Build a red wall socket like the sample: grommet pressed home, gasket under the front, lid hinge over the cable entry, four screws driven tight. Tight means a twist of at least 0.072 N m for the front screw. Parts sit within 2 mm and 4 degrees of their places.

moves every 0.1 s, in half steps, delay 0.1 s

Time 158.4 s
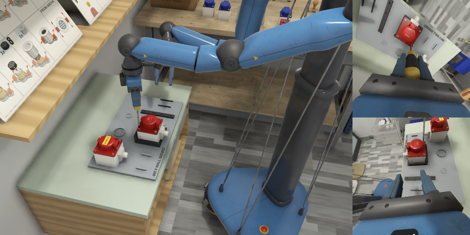C545 R486724522491564424401500511048e566696542 L463707476500600500524500403030e541648460

L500498503500392500500
L500498503500392500500
L500498503501392502500
L500500503501392502500
L498500501500392500500
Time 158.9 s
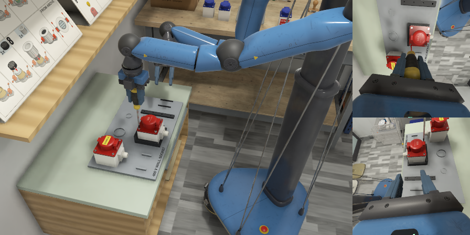C545 R486724522492564424401500511048e566696542 L463707477500600500596500472030e541648461

L498498501500392500500
L498498501500392500500
L498500501500400500500
L498504501500438500500
L500510500500486500500
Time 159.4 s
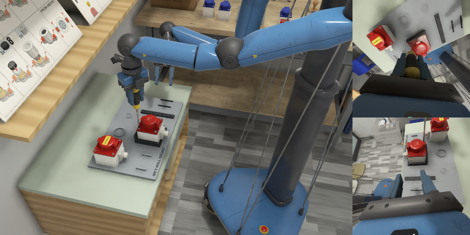C545 R486724522491564424401500511048e566696542 L462707477500600500577500563030e541646461

L502506499500544500500
L504506499500588500500
L504506499500606500500
L504504499500608500500
L503504498500610500500
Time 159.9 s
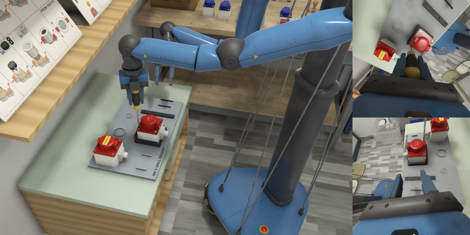C545 R486724522491564424401500511048e566696542 L463708477499600500600501507030e541647461

L502504499500610497500
L502504499500608497500
L503504498500608500500
L502504496500610500500
L500504497500610500500
